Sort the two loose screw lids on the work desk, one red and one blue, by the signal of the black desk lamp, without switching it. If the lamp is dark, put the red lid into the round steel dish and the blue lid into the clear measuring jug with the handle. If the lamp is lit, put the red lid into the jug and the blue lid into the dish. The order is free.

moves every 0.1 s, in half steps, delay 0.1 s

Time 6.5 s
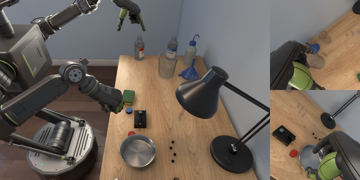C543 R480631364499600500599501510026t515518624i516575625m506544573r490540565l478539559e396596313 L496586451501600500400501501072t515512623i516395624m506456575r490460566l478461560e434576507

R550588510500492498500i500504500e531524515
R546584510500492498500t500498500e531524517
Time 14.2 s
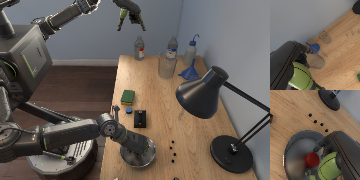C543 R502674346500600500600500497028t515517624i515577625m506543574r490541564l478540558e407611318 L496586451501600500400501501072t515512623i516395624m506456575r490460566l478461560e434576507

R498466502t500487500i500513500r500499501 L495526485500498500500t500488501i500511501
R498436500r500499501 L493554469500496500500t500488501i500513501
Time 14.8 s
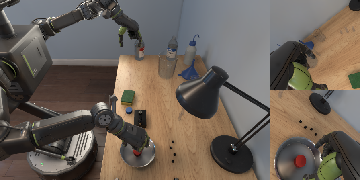C543 R500657343500600500600500491047t515504624i515589625m506544574r490540566l478539560e404606316 L495603441501600500400501498043t515494624i516415625m506456575r490460566l478461560e437583504

R464440453500524500500 L491584449500496500500t500494500i500506500m500500499r500500499l501500500e513534469
R469448461500522502500 L490584451498494500500t501483498i501517498m500500498r500500498l501500498e513538467
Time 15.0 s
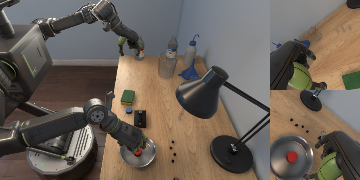C543 R496649338501600500598499482047t515504624i515589625m506544574r490540566l478539560e400604314 L494612435501600500400501496033t515487624i516422625m506456573r490460565l479461559e439587502

R475460470500516502500 L490584451498494500500t500505500i500493500m500500502r500500501l500500501e510542466
R482468481498512500500 L492584451500494500500e507538460
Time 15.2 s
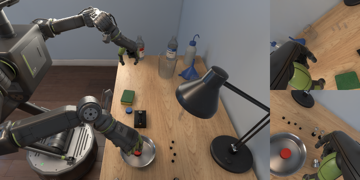C543 R493645333500600500597500474047t515504624i515589625m506544574r490540566l478539560e397602312 L493622429500600500400500494023t516481624i516428624m506456573r490460565l479461558e440591498

R490482491 L492584451i499489501
R496492499500502500500 L492582451500496500500
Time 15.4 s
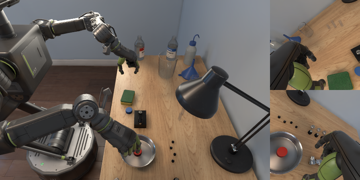C543 R491642331500600500596500471047t515504624i515589625m506544574r490540566l478539560e396601312 L492631424500600500400500492034t515487624i516420625m506456574r490460566l479461559e441596494

R498498500 L491584449498494500500
L492582451500494500500
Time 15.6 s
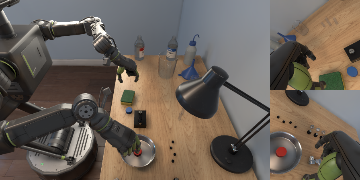C543 R491642331500600500596500471047t515504624i515589625m506544574r490540566l478539560e396601312 L492640418500600500400500490037t515489624i515417625m506456575r490460566l479461560e442600489

L490576455500496498500
L491566461500496498500
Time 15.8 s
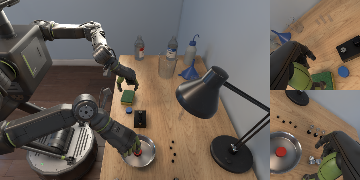C543 R491642331500600500596500471047t515504624i515589625m506544574r490540566l478539560e396601312 L491649412500600500401500488037t515489624i515417625m506456575r490460566l479461560e441605484

L493550471
L495534481500498500500
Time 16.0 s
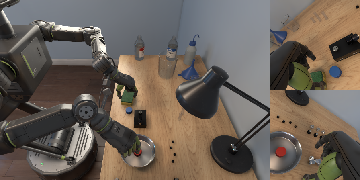C543 R491642331500600500596500471047t515504624i515589625m506544574r490540566l478539560e396601312 L491656408500600500401500487037t515489624i515417625m506456575r490460566l479461560e441609479

L496516490
hold
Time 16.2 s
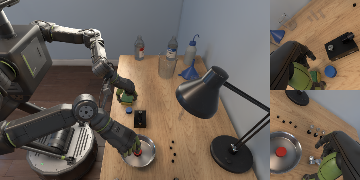C543 R491642331500600500596500471047t515504624i515589625m506544574r490540566l478539560e396601312 L490660406500600501401500486037t515489624i515417625m506456575r490460566l479461560e440612477

hold
hold
hold
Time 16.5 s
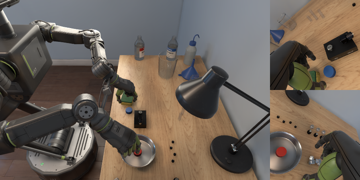C543 R491642331500600500596500471047t515504624i515589625m506544574r490540566l478539560e396601312 L490660406500600500401500486037t515489624i515417625m506456575r490460566l479461560e440612476

L498496502
L496494503
L497494505
hold
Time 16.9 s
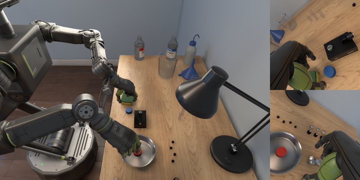C543 R491642331500600500596500471047t515504624i515589625m506544574r490540566l478539560e396601312 L490660406500600501401500486037t515489624i515417625m506456575r490460566l479461560e440612476

hold
hold
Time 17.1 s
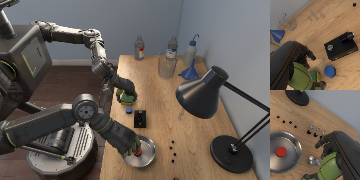C543 R491642331500600500596500471047t515504624i515589625m506544574r490540566l478539560e396601312 L490659406500600500401500486037t515489624i515417625m506456575r490460566l479461560e440612476

L504526499t500497500i500502500e497508494
L508554499t500492500i500507500m500500498r500500499l500500499e496524487
